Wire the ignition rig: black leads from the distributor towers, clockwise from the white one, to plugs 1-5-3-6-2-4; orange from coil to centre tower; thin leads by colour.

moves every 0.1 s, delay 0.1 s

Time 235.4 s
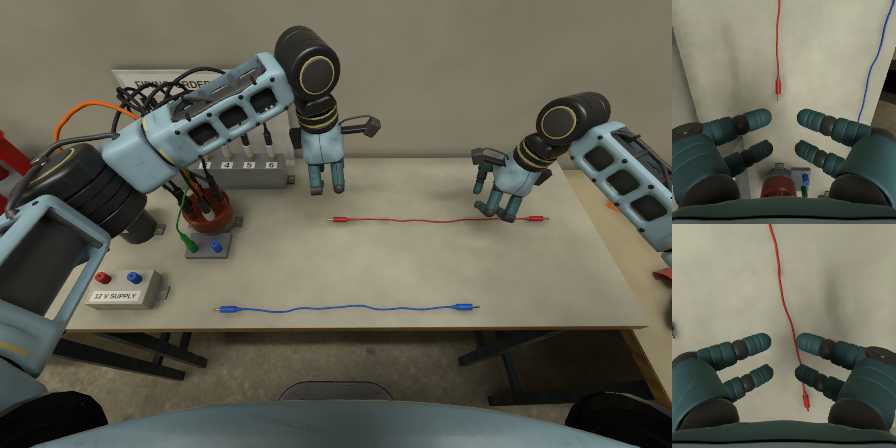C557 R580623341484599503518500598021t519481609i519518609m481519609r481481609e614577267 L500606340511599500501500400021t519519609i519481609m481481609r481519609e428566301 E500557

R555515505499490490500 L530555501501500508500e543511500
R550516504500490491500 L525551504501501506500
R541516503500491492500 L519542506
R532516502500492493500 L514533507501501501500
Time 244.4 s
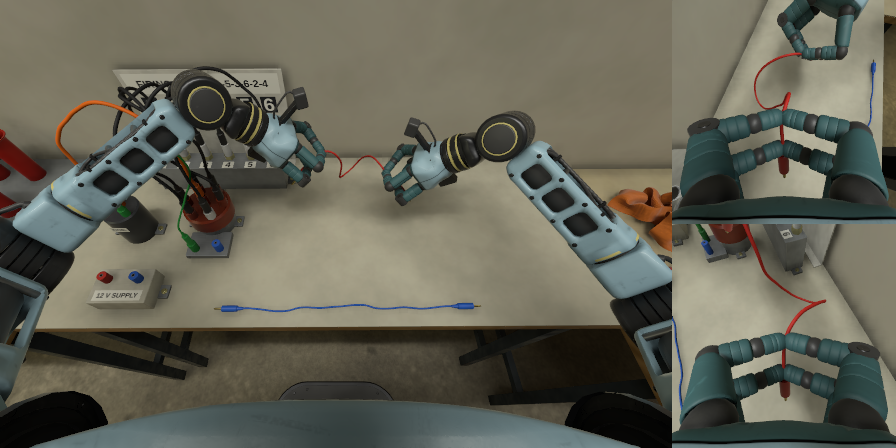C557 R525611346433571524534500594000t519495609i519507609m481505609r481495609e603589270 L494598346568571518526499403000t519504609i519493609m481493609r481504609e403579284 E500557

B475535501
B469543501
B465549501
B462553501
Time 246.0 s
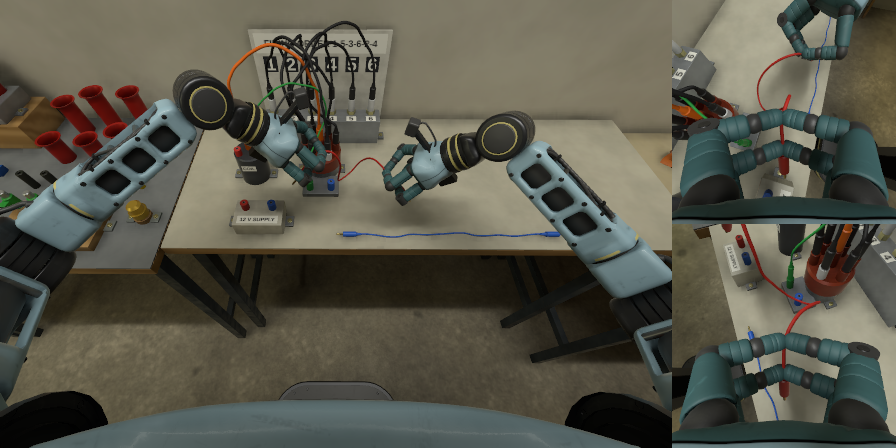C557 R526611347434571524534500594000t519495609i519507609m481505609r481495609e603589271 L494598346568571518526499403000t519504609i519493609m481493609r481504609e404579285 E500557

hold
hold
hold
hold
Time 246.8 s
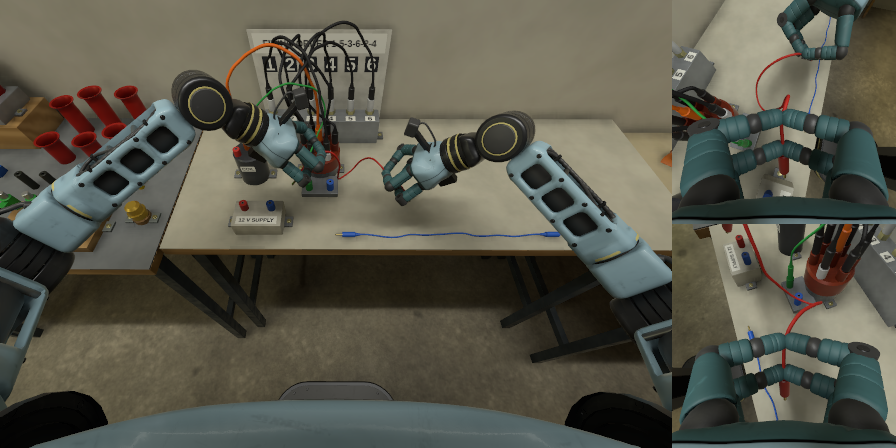C557 R526611346434571524534500594000t519495609i519507609m481505609r481495609e603589271 L494598346568571518526499403000t519504609i519493609m481493609r481504609e404579284 E500557

hold
R497501496500501500500 L494499498501499498500
R492503493500502500500 L486499497502499496500
R482504487500504501500 L472499495503497492500
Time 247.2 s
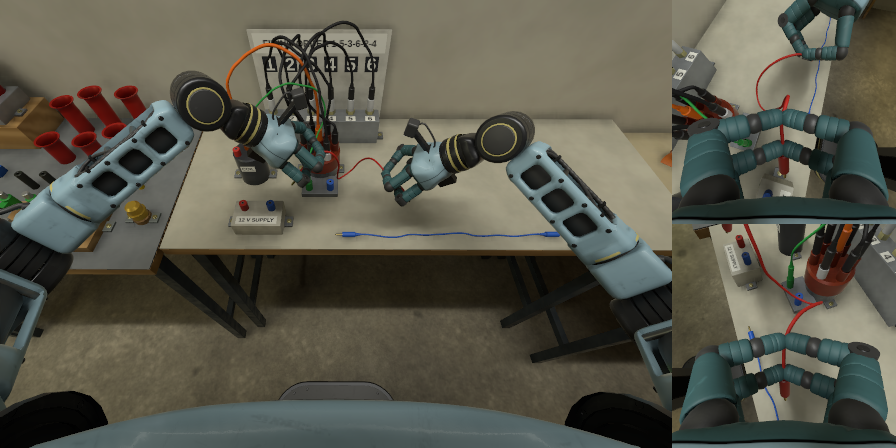C557 R525611346434571524535500594000t519495609i519507609m481505609r481495609e603590270 L493598346569570519526500404000t519504609i519493609m481493609r481504609e403579284 E500557

R471503486501506501500 L461501495503497489500
R458494493502508503500 L458504497504496488500
R450482505503508504500 L461508500503497489500
R447472517503507507500 L468508503503497491500
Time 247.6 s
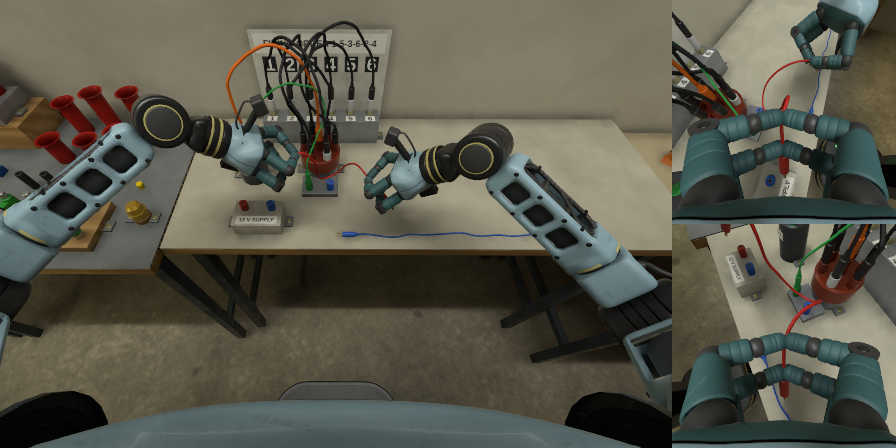C557 R515611343434569530542500591000t519496609i519507609m481505609r481495609e601592270 L481598345576560524530500405000t519504609i519493609m481493609r481504609e394581274 E500557

R450467525504506509500 L473507505502498492500
R453464530506504511500 L476504504502498493500
R455464530507503513500 L476502503502499494500
R456468525509502516500 L474499505503498493500
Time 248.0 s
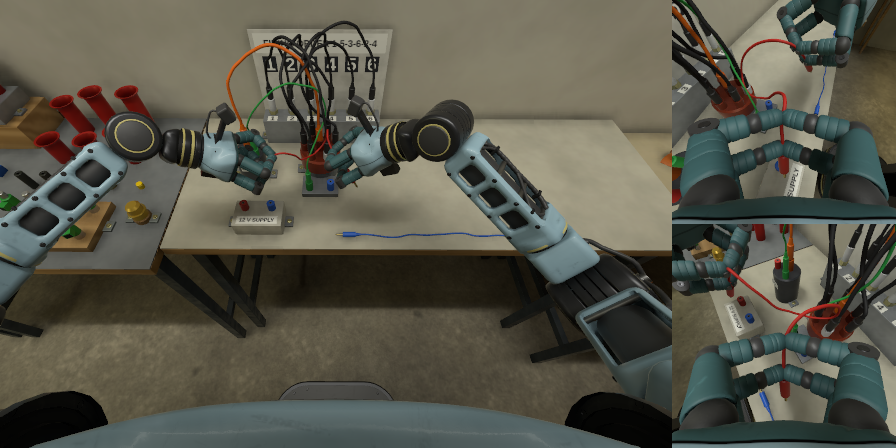C557 R498600352430561537547500588000t519496609i519507609m481505609r481495609e589594279 L472601347581552528533499405000t519504609i519493609m481493609r481504609e390582266 E500557

R457475517511501519500 L474497509503498492500
R461485505512501520500 L475495514504497491500
R467495493512501521500 L478494517504497491500
R472505482512501521500 L480493519504497490500
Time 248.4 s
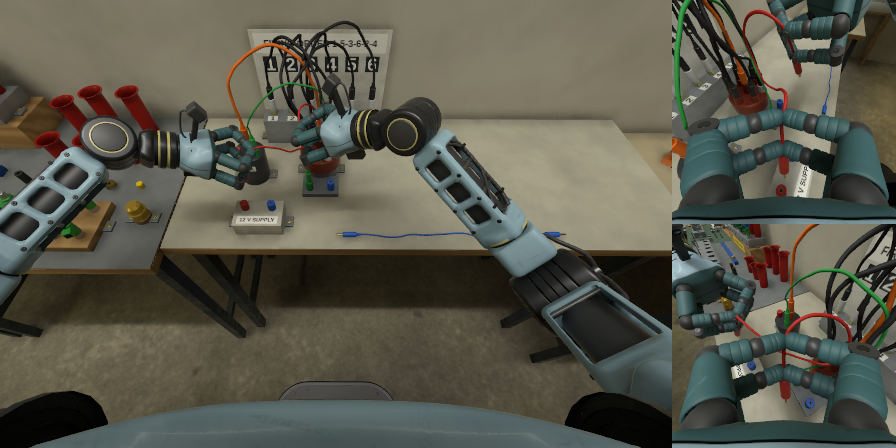C557 R483591358420540544548500588000t519496609i519507609m481505609r481495609e578596283 L463600351585543531535500406000t519504609i519493609m481493609r481504609e388583262 E500557

R474510475512500522500 L480491521504496490500
R473514470512499522500 L476490522505496489500
R471515467512498521500e498516478 L472489523505495489500
R469515466510496519500e500508488 L466488522506494488500
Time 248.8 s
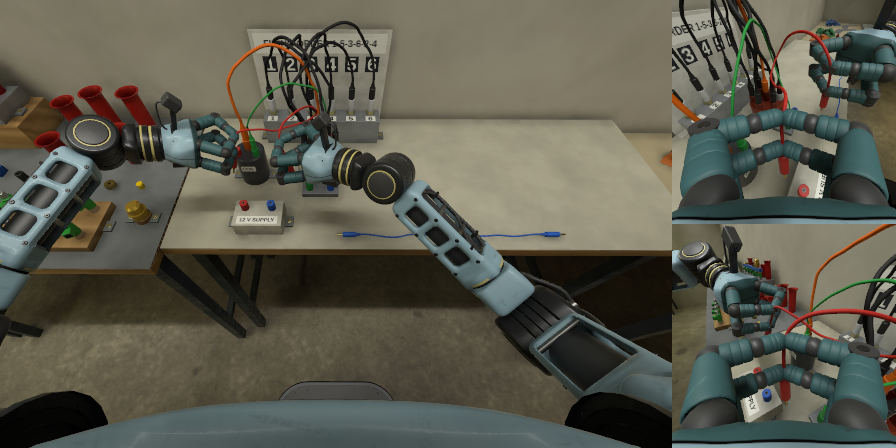C557 R472594350413512547548500588000t519496609i519507609m481505609r481495609e574606273 L455596359588530537539500408000t519504609i519493609m481493609r481504609e390586263 E500557

R468516467509496517500e490509487 L462486521506494488500
R466514474506499513500e480509490 L465488522506493488500
R460511484503506507500e487488522 L473490524507493487500
R463509497500512501500e493467549 L487496523506494488500
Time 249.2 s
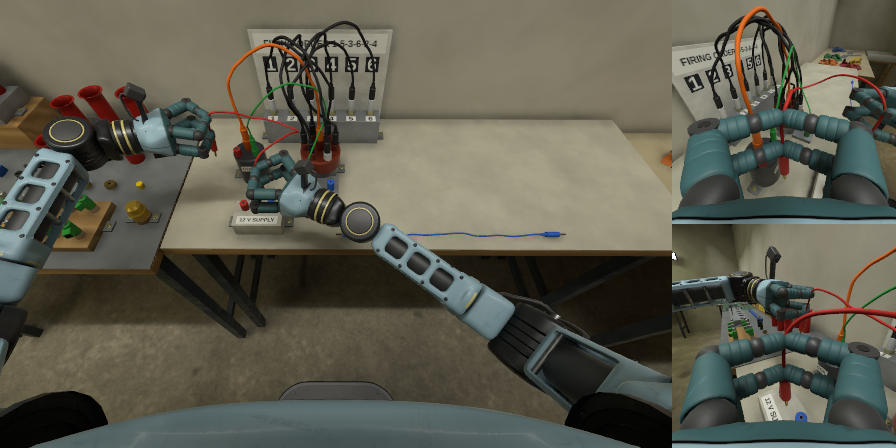C557 R461599339411491545545500589000t519496609i519507609m481505609r481495609e571609268 L442592367588515544545500411000t519504609i519493609m481493609r481504609e393588265 E500557

R474510511498516495500e493460554 L500501521505496491500
R484513520496516493500 L511507518504498494500
R487514521496513492500 L516510516503498496500
R487513516496509494500 L515511513
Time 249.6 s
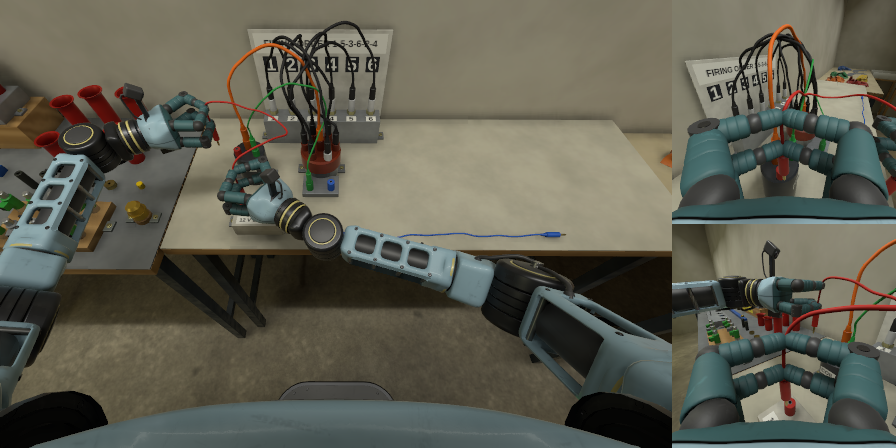C557 R451603343420495560560500580000t519496609i519507609m481505609r481495609e567600281 L442593374587502548549500413000t519504609i519493609m481493609r481504609e400591270 E500557

R490510510 L511510509501499499500
R494507506499503499500 L508507506
L505503502
hold
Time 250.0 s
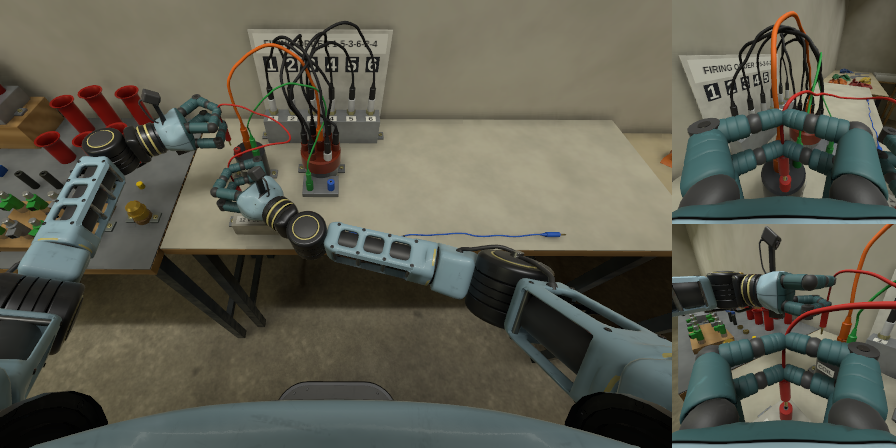C557 R447607347424500565565500576000t519496609i519507609m481505609r481495609e561597284 L445596378587500549549500413000t519504609i519493609m481493609r481504609e405592274 E500557

hold
hold
hold
hold
R502498499
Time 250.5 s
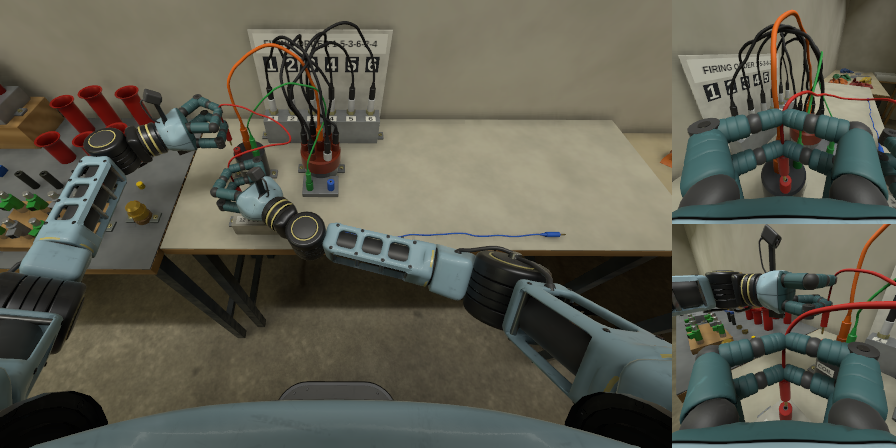C557 R447607348424500565565500576000t519496609i519507609m481505609r481495609e560598284 L445596378587500549549500413000t519504609i519493609m481493609r481504609e405592274 E500557

L502498499
hold
hold
hold
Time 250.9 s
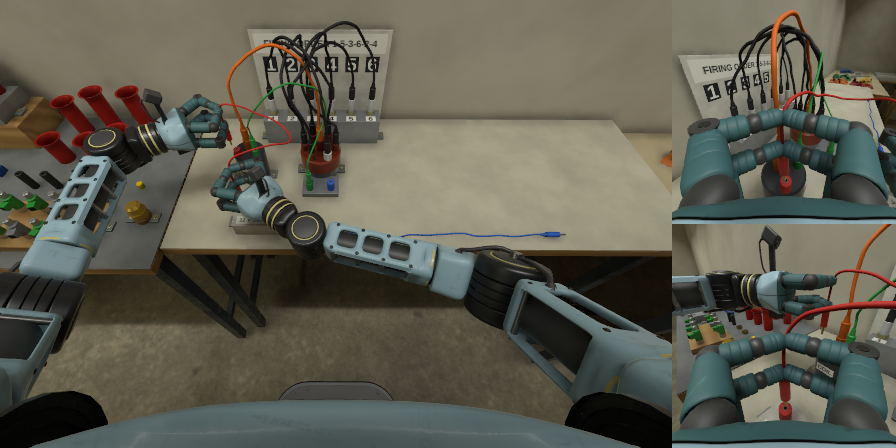C557 R448607348424500565565500576000t519496609i519507609m481505609r481495609e561598284 L446596378587500549549500413000t519504609i519493609m481493609r481504609e405592274 E500557

hold
R499502500 L504503499
R498505500 L507506500
R498507500 L507508500
R499507500 L505507500
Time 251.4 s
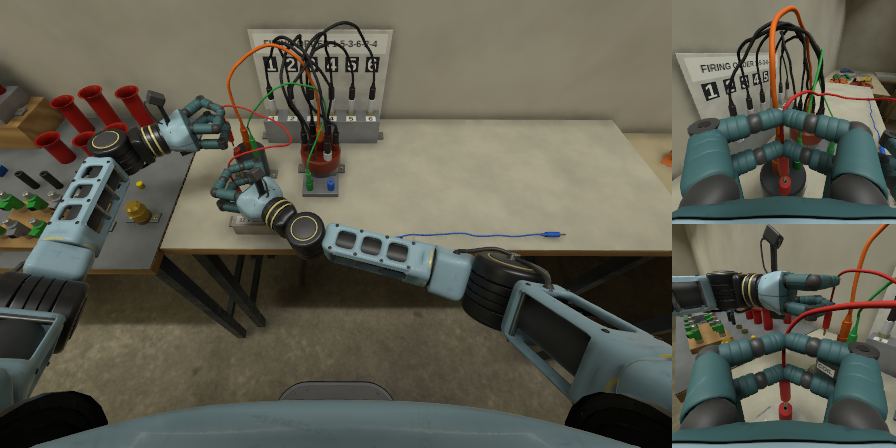C557 R447608348424500565565500576000t519496609i519507609m481505609r481495609e560598284 L447597379587500549549500413000t519504609i519493609m481493609r481504609e406593275 E500557

R500506500 L503506499
R501505499 L501505499500500500500
R502504499 L501504498
R502504499 L501504498
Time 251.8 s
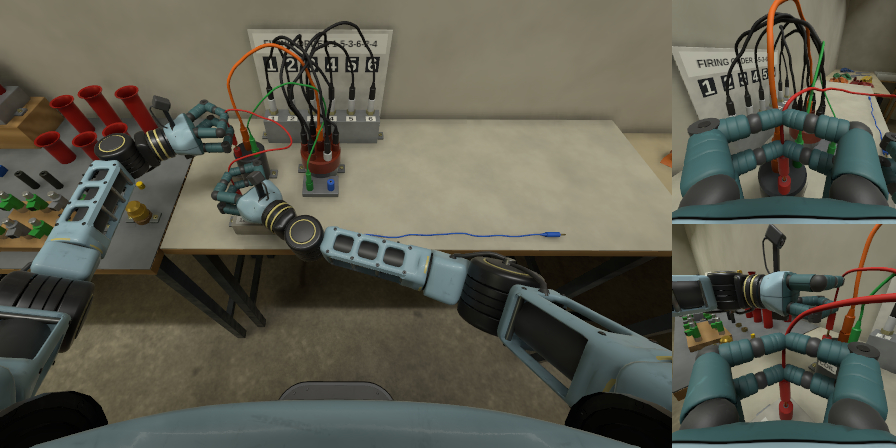C557 R447610348424500565565500576000t519496609i519507609m481505609r481495609e558599283 L447600379587500549549500413000t519504609i519493609m481493609r481504609e407593275 E500557

hold
Lt500494496i500510493m500510493r500490493
Lt500493495i500511492m500511492r500489491
Lm500511491
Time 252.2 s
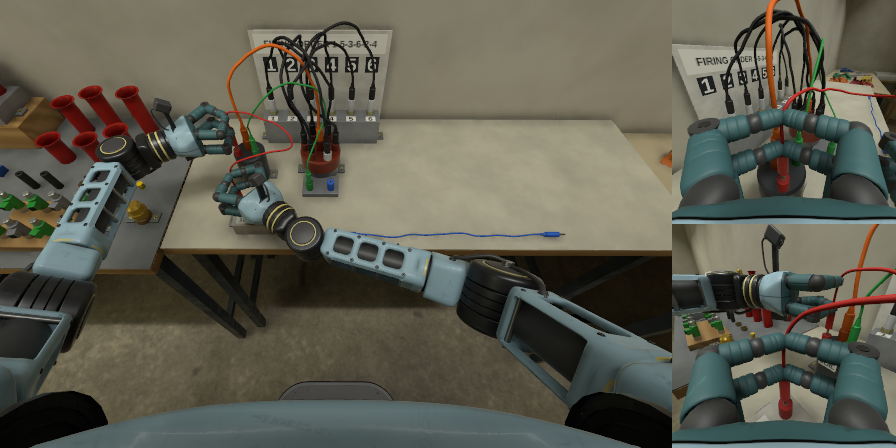C557 R447611348424500565565500576000t519496609i519507609m481505609r481495609e558600282 L447601379587500549549500413000t519504609i519493609m481493609r481504609e407594275 E500557

Lt500493494
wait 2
R501503499 L501503499
R501507500 L501507500
R502511501 L500511500
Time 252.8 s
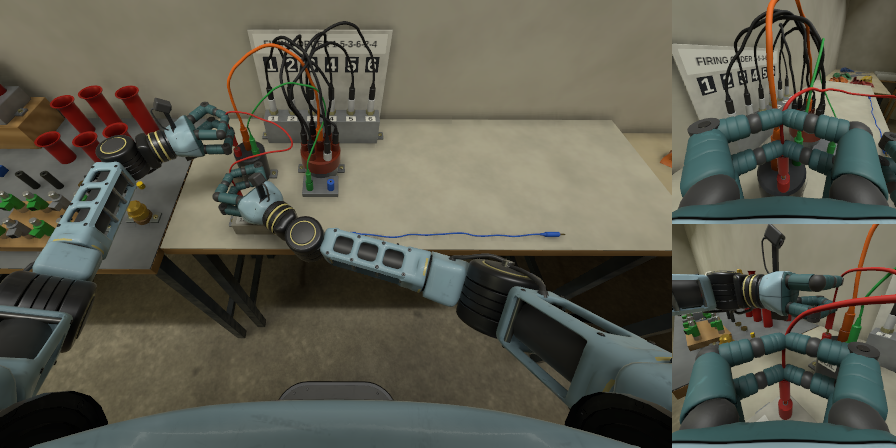C557 R447611349424500565565500576000t519496609i519507609m481505609r481495609e558600282 L447601379587500549549500413000t519504609i519493609m481493609r481504609e407594276 E500557

R502515501 L500514501
R501515501 L500514500
R501517501 L500516500
R501516502499500499500 L500514502
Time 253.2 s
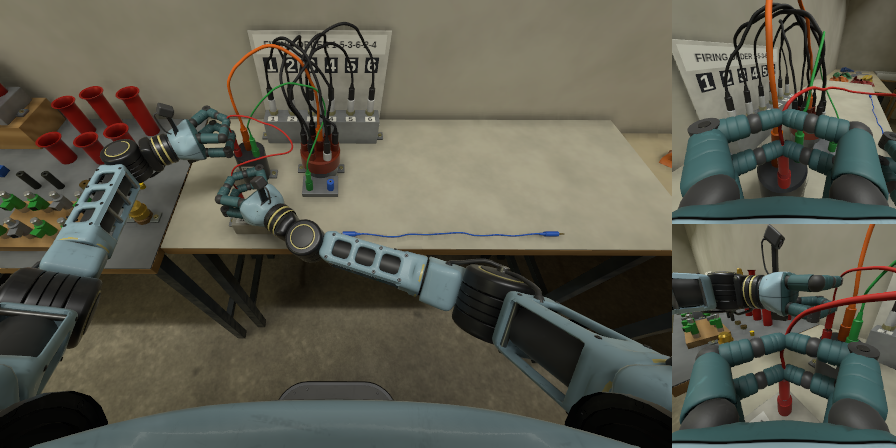C557 R446614350424499565565500576000t519496609i519507609m481505609r481495609e556601282 L447604380587500549549501413000t519504609i519493609m481493609r481504609e409594278 E500557

L499512503
L499512503
hold
hold
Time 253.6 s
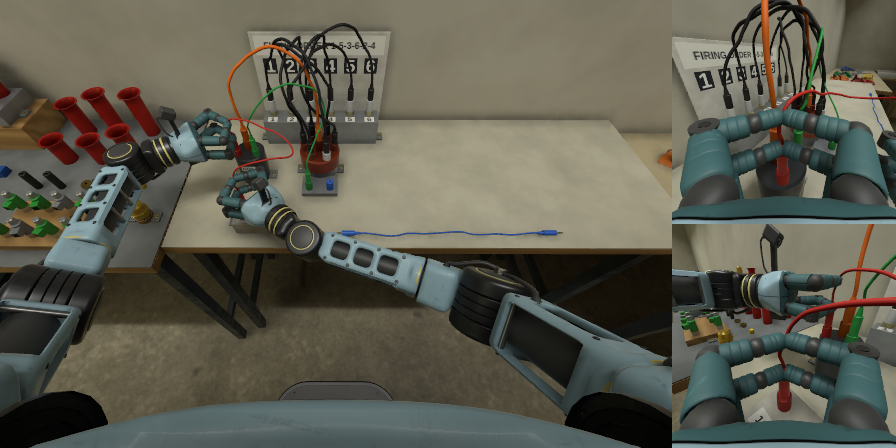C557 R446615351424500565565500576000t519496609i519507609m481505609r481495609e555602283 L446604381587500549549501413000t519504609i519493609m481493609r481504609e409594280 E500557

R500508502 L499508502
R501505501 L500505501
R501501500 L500502500
R501499500 L500499499e494501494
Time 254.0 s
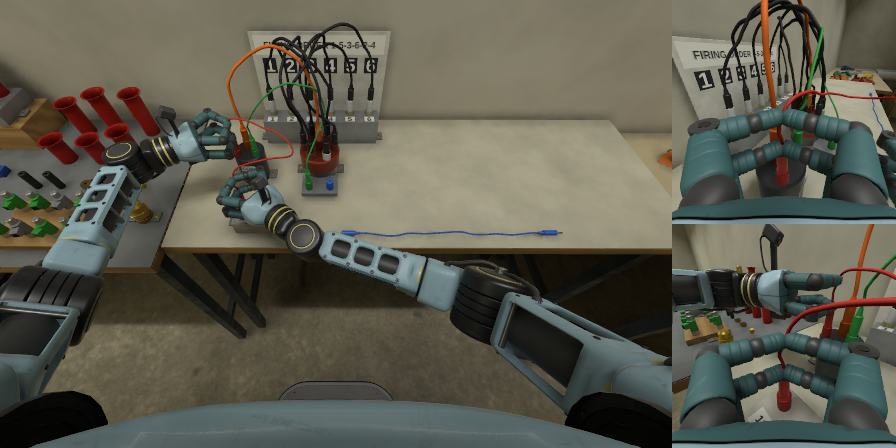C557 R446615351424500565565500576000t519496609i519507609m481505609r481495609e555602282 L446604380587500549549501413000t519504609i519493609m481493609r481504609e408594279 E500557

R501497499 L501498499e495500496
R501496499 L501497498e496499497
hold
hold
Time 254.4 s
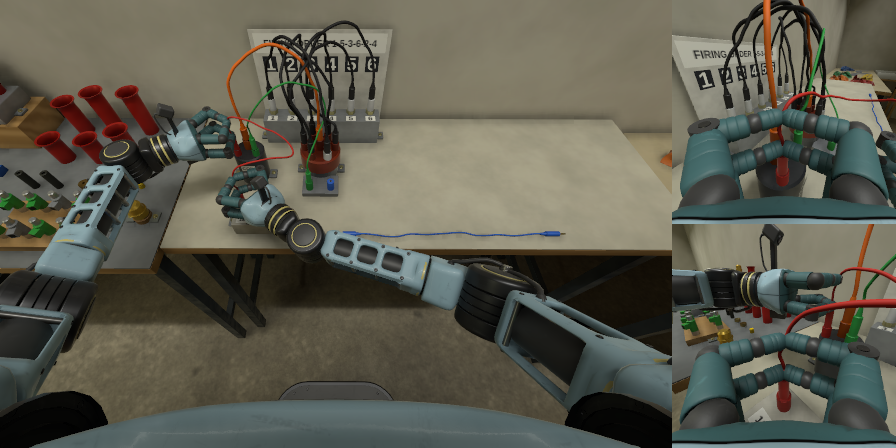C557 R447614349424501565565500576000t519496609i519507609m481505609r481495609e558601281 L447603379587500549549500413000t519504609i519493609m481493609r481504609e407594276 E500557

Lt500495496i500508494m500508494r500492494
Lt500496497i500506496m500505496r500495496
hold
Ri500488491r500511491 Lm500506496r500494496
Rt500503497i500493494m500495495r500505495 Lt500500498i500502497m500502497r500499497
Rt500493499i500503498m500505498r500495498 Lt500508500i500495499m500494499r500508499
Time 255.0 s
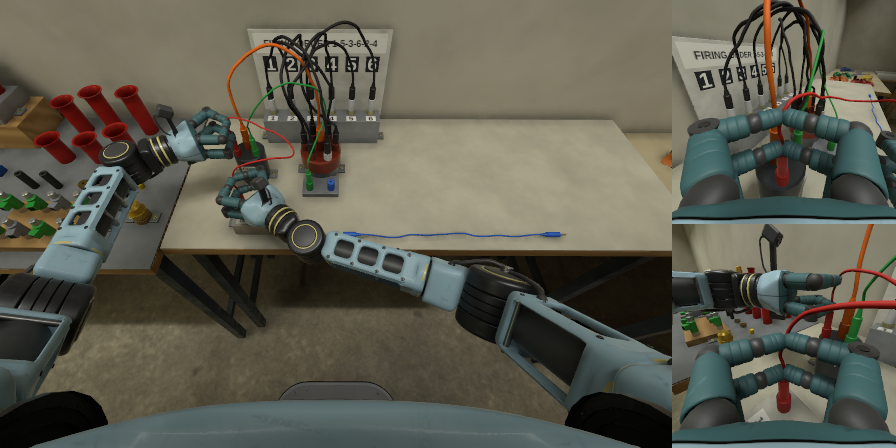C557 R447614348424500565565500576000t519496609i519507609m481505609r481495609e558601280 L447603378587500549549500413000t519505609i519492609m481493609r481504609e407594274 E500557

Rt500487500i500510500m500513500r500488500 Lt500513500i500490500m500489500r500513500
Rt500486500i500512500m500513500r500487500 Lt500513501i500489501m500489501r500513501
Ri500511501m500511501r500488501 Lt500507501i500492501m500491501
Rt500497500m500505500r500495500 Lt500503500i500496500m500496500r500504500
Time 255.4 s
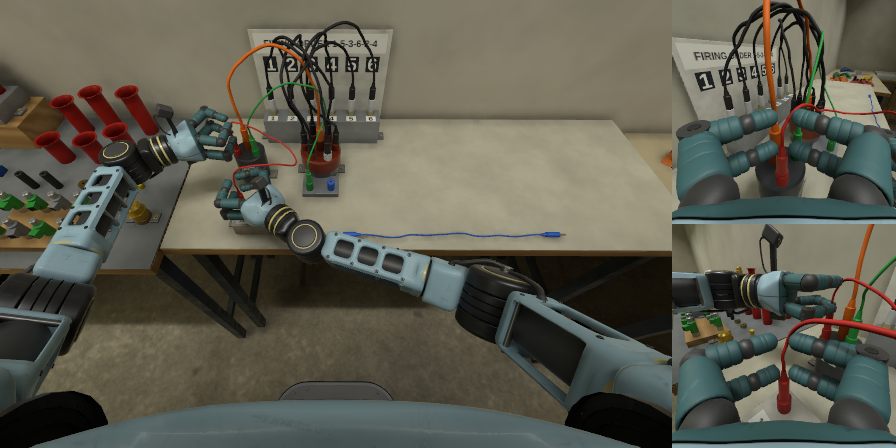C557 R447614348424500565565500576013t519485609i519514609m481514608r481486608e558601280 L447603378587500549549500413015t519516609i519485609m481485609r481515609e407594275 E500557

Rr500499500 Li500499500m500499500
R502500498 L500500499
R505499495i500499500m500499500 L496499496
R511500490500499501500 L490499492
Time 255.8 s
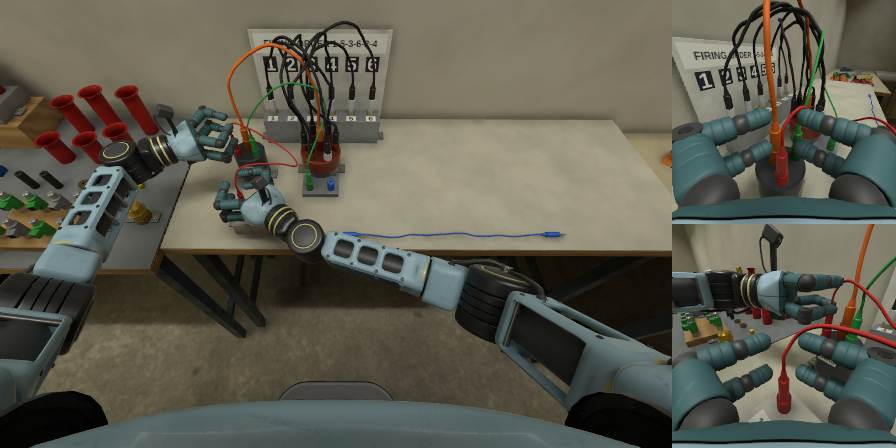C557 R447614348424500565565500576023t519481609i519520609m481519609r481481609e558601280 L447603378587500549549500413021t519519609i519481609m481481609r481518609e407594275 E500557

R521500481500497501500 L478499485499501502500
R532501473500494501500i500499500 L468498478497502505500
R544502470500490499500 L467495474495504509500
R554505471499486498500 L473492474493506513500
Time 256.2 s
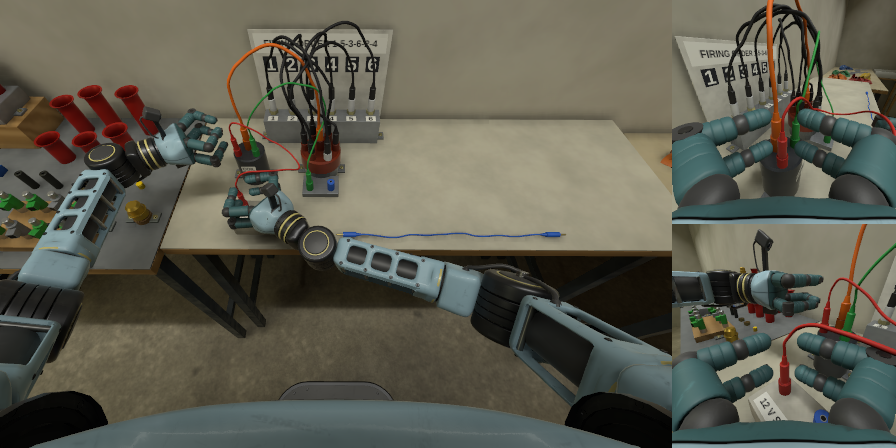C557 R453614343422500563563500578021t519481609i519519609m481518608r481481609e566603278 L441603374587502549549500413021t519519609i519481609m481481609r481518609e403593271 E500557

R561507478498484496500 L489488478493507514500
R566509487496484494500 L504485483493507514500
R568511493496486491500 L516483487495507512500
R570512496496487490500 L522483489495507512500
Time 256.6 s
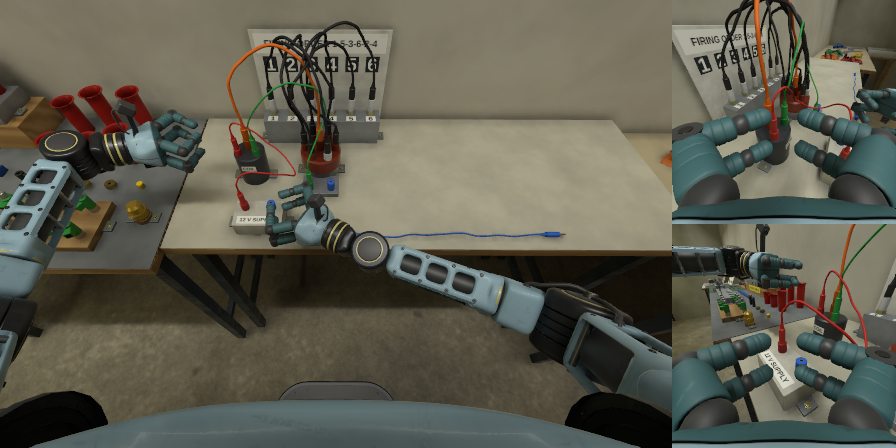C557 R472617335413505549549501587021t519481609i519519609m481518608r481481609e586603270 L435600367589520542543500410021t519519609i519481609m481481609r481518609e395588267 E500557

R569512498496488489500 L526483489496506511500
R569511499495489489500 L528482489496506511500
R569510499495489488500 L530483488496506512500e495484508
R569510498495490486500 L533483487495507513500
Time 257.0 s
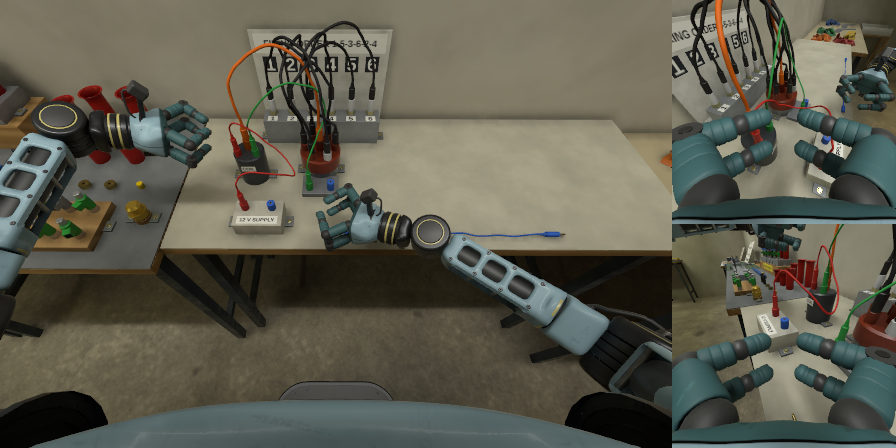C557 R495621334408519536536500593021t519481609i519519609m481518608r481481609e599601260 L442595363588534534536500407021t519519609i519481609m481481609r481518609e392583268 E500557

R569509497495490484500 L536484483495508515500
R568509496495491483500 L538485480495508516500
R568507495495492481500 L541487476495509518500
R567506494495494479500 L544490474495509519500
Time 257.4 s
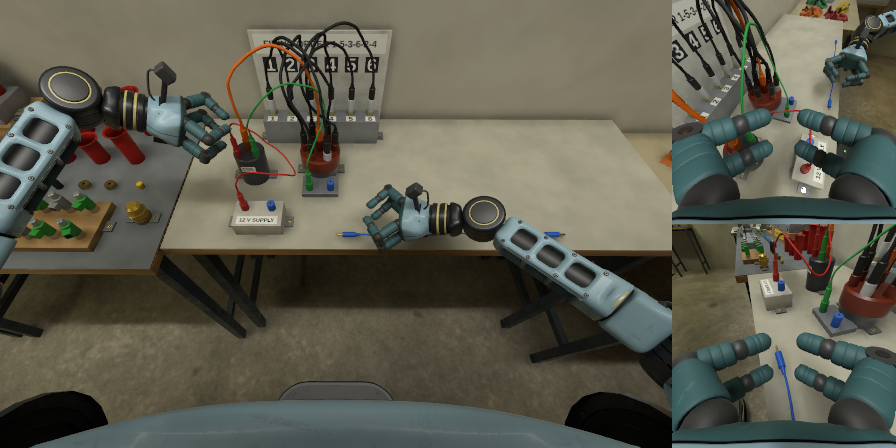C557 R518625333410536524525500597021t519481609i519519609m481518608r481481609e610591257 L454590358583550524528500404021t519519609i519481609m481481609r481518609e390578271 E500557

R566504495495494478500 L546496473496509520500
R566504496495495477500 L547503474496509520500
R566504498496495476500 L548511477497508520500
R567504500496495476500 L549517480497508520500
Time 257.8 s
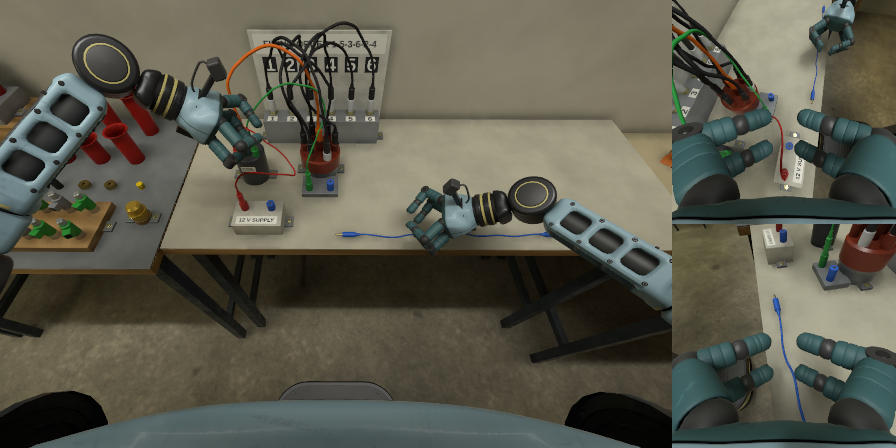C557 R541628331420558515518500598021t519481609i519519609m481518608r481481609e618580256 L469589349571569513518500402021t519519609i519481609m481481609r481518609e394574278 E500557

R568505501496495476500 L549523482498507520500
R568504502496495476500 L548527483498507520500
R568504503497495476500 L548530484499506519500
R567503504497495476500 L547532486499505518500
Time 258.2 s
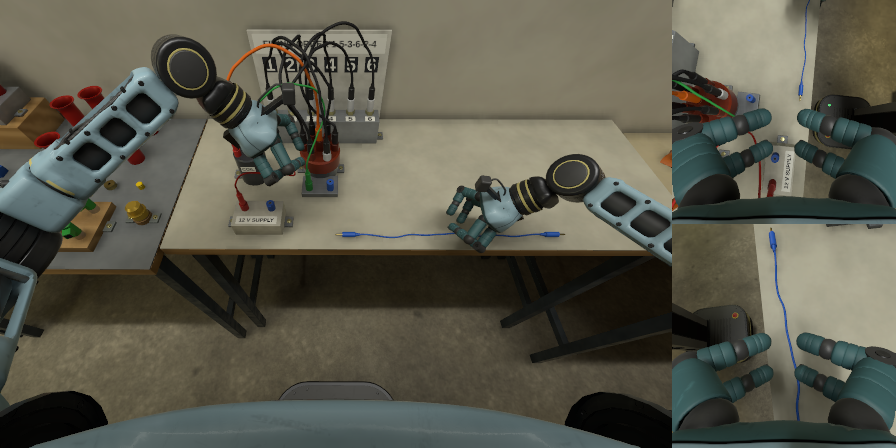C557 R564630331438578508513500599021t519481609i519519609m481518608r481481609e621573255 L486597342553585504509500400021t519519609i519481609m481481609r481518609e405573288 E500557

R567503505498495476500 L546535487499505518500e548498524
R566503505498495476500 L545537487500505518500e550497521
R563503504498496475500 L543539488500505518500
R559503503498496475500 L540541489501505517500
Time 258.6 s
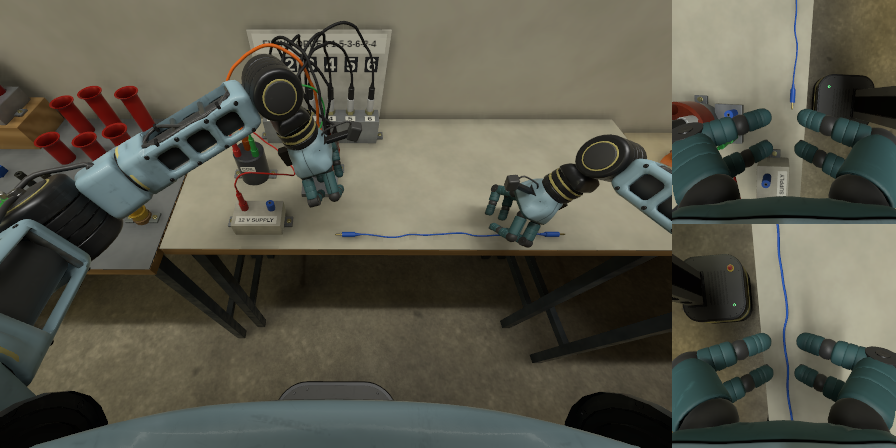C557 R587631333461592503506500600021t519481609i519519609m481518608r481481609e622569257 L502609338533594500502499400021t519519609i519481609m481481609r481518609e420573297 E500557

R551501502499497476500 L534543491501504516500
R542500501499497478500 L528543493501502515500
R530500499500498482500 L522538493501500513500
R520501497500498487500 L516531493501498512500
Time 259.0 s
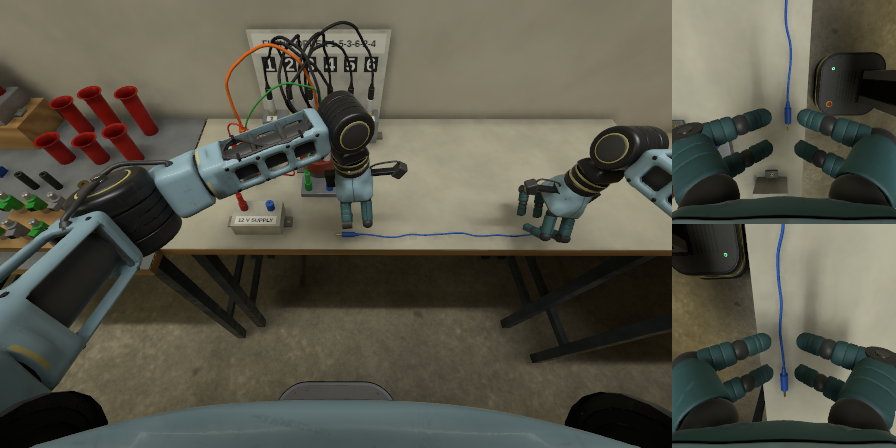C557 R606633334487599500502501600021t519481609i519519609m481518608r481481609e621568258 L514624335513599499497500400021t519519609i519481609m481481609r481518609e438574300 E500557

R512502496500499491500 L510522494501498509500
R506502496 L506513495501498506500
L502506497
hold
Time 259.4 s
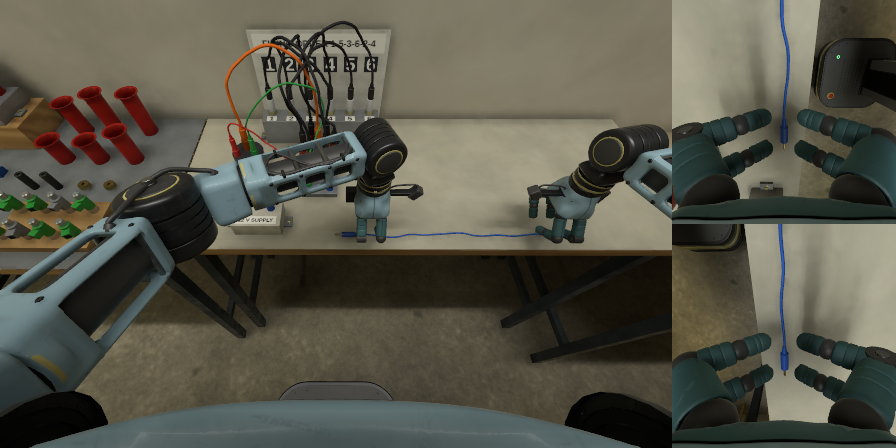C557 R612634333499600499501501600021t519481609i519519609m481518608r481481609e621567258 L518633333501600500499500400021t519519609i519481609m481481609r481518609e449575299 E500557

R499499498
hold
hold
R499499499
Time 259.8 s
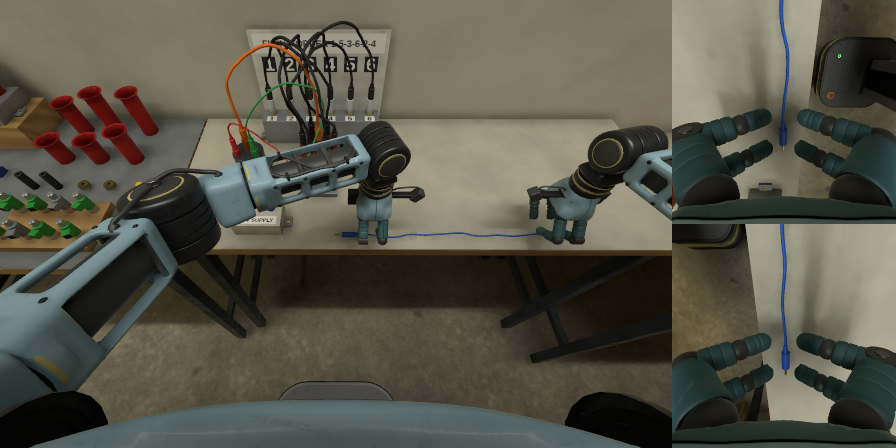C557 R612634333500600499501501600021t519481609i519519609m481518608r481481609e622567258 L519634333500600500500500400021t519519609i519481609m481481609r481518609e450575299 E500557

hold
R498499499 L498500499
R497499499
Re500498502 L498500499
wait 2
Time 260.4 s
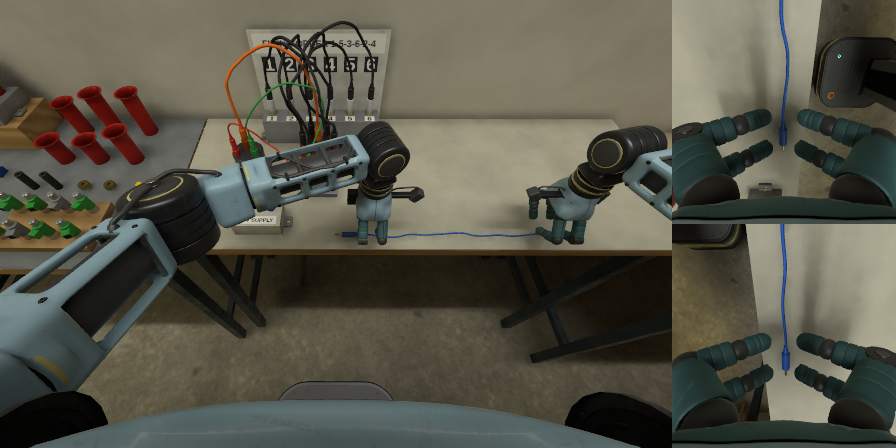C557 R612634333500600499501501600021t519481609i519519609m481518608r481481609e622567258 L518634333500600500500500400021t519519609i519481609m481481609r481518609e449575299 E500557

hold
hold
R500504500t500501500i500499500m500499500r500501500 L499505499t500499499i500502499m500502499r500498499
R501510500501499500500t500503498i500495497m500495498r500505498 L499510500499500500500t500497498i500505497m500505497r500495497
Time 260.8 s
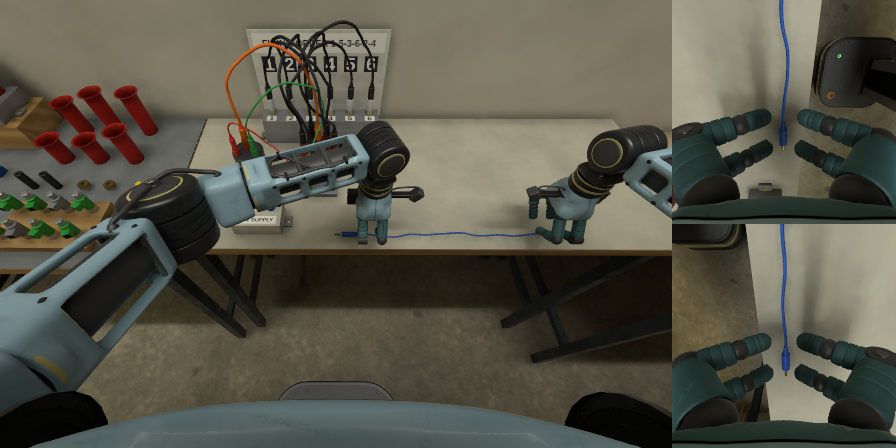C557 R612634333500600499501501600021t519482609i519519609m481518608r481481609e622566258 L518634333500600500500500400021t519519609i519481609m481481609r481518609e449575299 E500557

R501518500t500501500i500498500m500499500r500501500 L499518500t500499499i500502499m500502499r500498499
R501523500t500503498i500494497m500495497r500505497 L499522500t500496498i500505497m500505497r500495497
R500522500t500500501i500499500m500499500r500501500 L499523499t500500501i500501500m500501500r500499500
R500519499t500503499i500495498m500495498r500505498 L499520499t500497499i500505498m500505498r500495498
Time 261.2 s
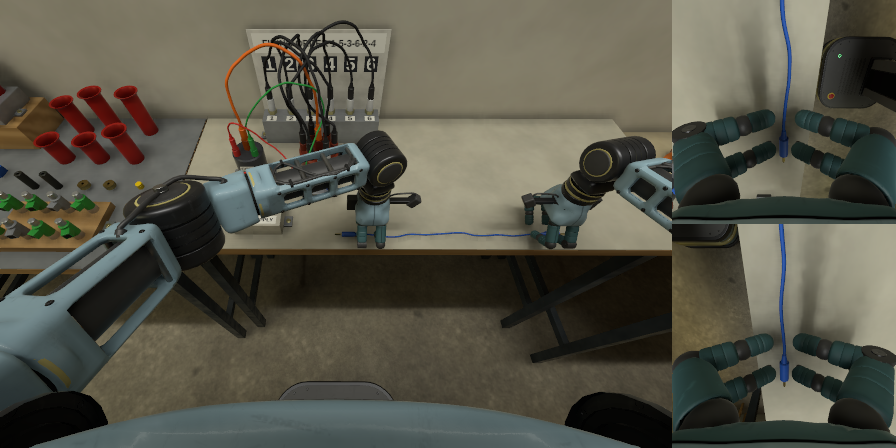C557 R612640333500600500500500600014t519484608i519514607m481515607r481485607e621568259 L518640334500600499500499400014t519516607i519485607m481485607r481514607e451577298 E500557

R499513499t500500501i500499501m500500501r500500501 L498514499t500500501i500500501m500500501r500500501
R499509499t500503498i500495498m500496498r500505498 L498508499t500497499i500504499m500504499r500496499
Rt500500501i500503502m500502502r500498502 L499504499t500500502i500498503m500498503r500503503
Ri500503502 Lm500498502
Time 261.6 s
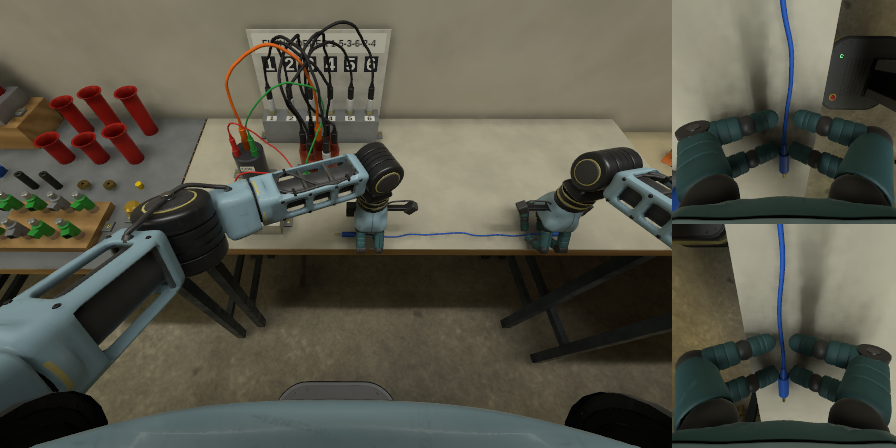C557 R612645334500600500500500600009t519486607i519511607m481512606r481488607e620570259 L518645334500600499500499400010t519514607i519488607m481488607r481512607e452579297 E500557

Rt500499502m500503503 Li500497502
Lm500498501
Rt500499501r500499501 L499500499i500498501
Rt500504501i500496501m500496501r500504501 Lt500496501i500504501m500504501r500496501
Lt500495500r500495500
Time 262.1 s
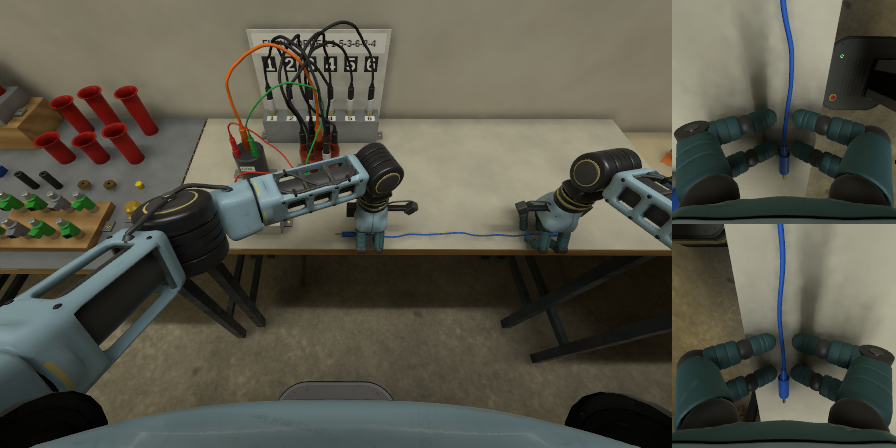C557 R613645334500600500500500600013t519485609i519515609m481514609r481485609e620570260 L518645334500600499500499400012t519514609i519486609m481485609r481514609e452579297 E500557

Rt500505500i500495500m500495500r500505500 Lt500495500i500505500m500505500
Rt500505500i500495500m500495500r500505500 Lt500495500i500505500m500505500r500495500
Rt500505500i500495500m500495500r500505500 Lt500495500i500505500m500505500r500495500
Rt500505500i500495500m500495500r500505500 Lt500495500i500505500m500505500r500495500
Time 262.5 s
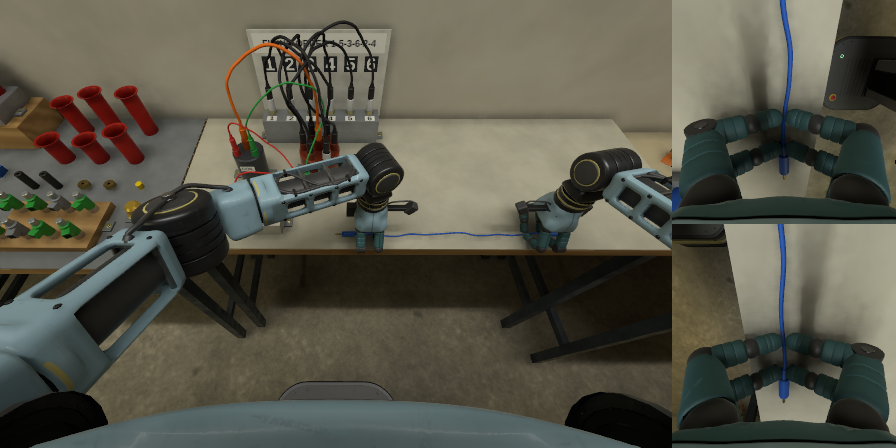C557 R613645334500600500500500600001t519492609i519509609m481509609r481491609e620570260 L518645334500600499500499400000t519508609i519491609m481491609r481509609e452579297 E500557

Rt500505500i500495500m500495500r500505500 Lt500495500i500505500m500505500r500495500
R499501499t500505500i500495500m500495500r500505500 Lt500495500i500505500m500505500r500495500
Rt500501499i500499499m500494499r500506499 Lt500499499i500501499m500506499r500494499
Rm500494499r500506499 Lt500498498i500502498m500502498r500498498
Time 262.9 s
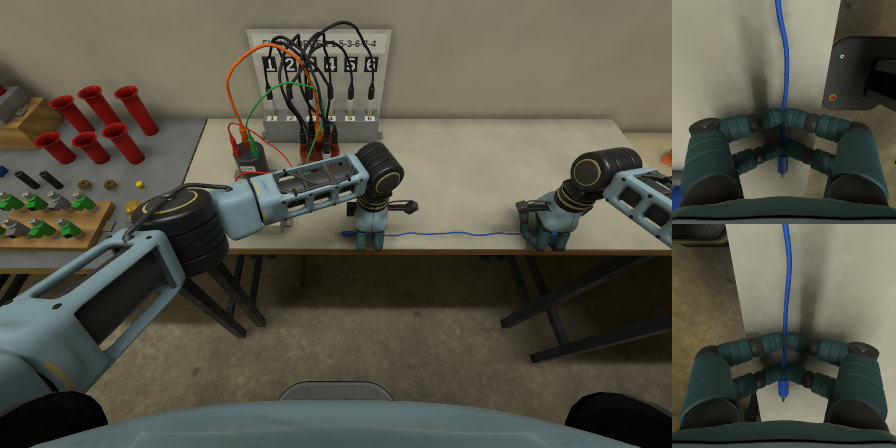C557 R613645334500600500500500600000t519494611i519508611m481506611r481493611e620570260 L518645334500600500500500400000t519506611i519492611m481493611r481507611e452579297 E500557

Rt500503497i500496497m500496497r500504497 Lt500495496i500507495m500507495r500494495
Rt500507495i500491494m500492493r500508493 Lt500492494i500511492m500510491r500490491
Rt500509494i500488491m500489490r500512490 Lt500491493i500513490m500513490r500487490
Rt500509493i500487490m500488490r500512490
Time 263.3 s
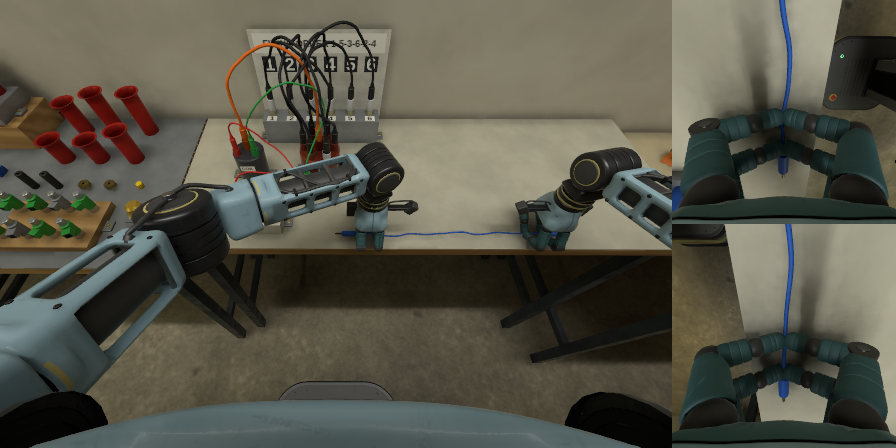C557 R613645334500600500500500600000t519495610i519507610m481505610r481494610e620570260 L518645334500600500500500400000t519505610i519493610m481494609r481506610e452579297 E500557

hold
Lr500489491
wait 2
R499495498 L499495499
R499488499500500501500 L499488498500500499500
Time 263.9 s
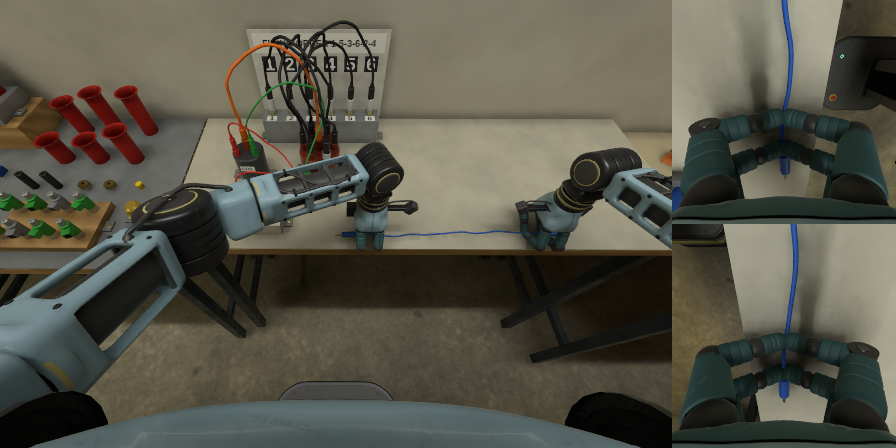C557 R613645334500600500500500600000t519495609i519507609m481505609r481494609e620570260 L518645334500600500500500400000t519505609i519493609m481494609r481505609e452579297 E500557

R497477501500500505500t500507495i500489492m500490492r500510492 L499476498500500494500e486493505
R494469502500500511500t500505497i500492495m500493495r500507495 L499468497500500489500e476492506
R490470504500501517500t500504497i500493496m500494496r500506496 L500468497500500484500
R488477504500501521500i500493495 L500473497500500480500
